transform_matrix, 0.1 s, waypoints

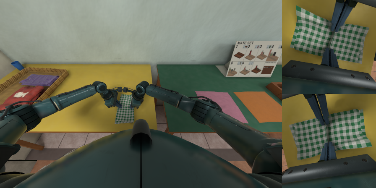R 473 68 16, 1 38 -93, 100 0 1, 2. L 476 149 17, 0 -39 -92, -100 1 0, 3. Base. Head 0 50. Camera 106 0 588, 64 0 -76, 0 -100 0
right matrix: 0.000 1.000 0.010 0.473 0.926 -0.004 0.378 0.068 0.378 0.010 -0.926 0.016; gripper: 0.002
left matrix: -0.011 -1.000 -0.002 0.476 -0.919 0.011 -0.393 0.149 0.393 -0.003 -0.919 0.017; gripper: 0.003
base: 0.000 0.000 0.000
head: 0.000 0.871

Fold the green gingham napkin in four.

right matrix: 0.002 1.000 0.007 0.473 0.928 -0.005 0.372 0.068 0.372 0.006 -0.928 0.012; gripper: 0.009
left matrix: -0.007 -1.000 0.008 0.477 -0.924 0.004 -0.381 0.149 0.381 -0.010 -0.924 0.015; gripper: 0.006
base: -0.001 0.001 0.000
head: 0.000 0.869
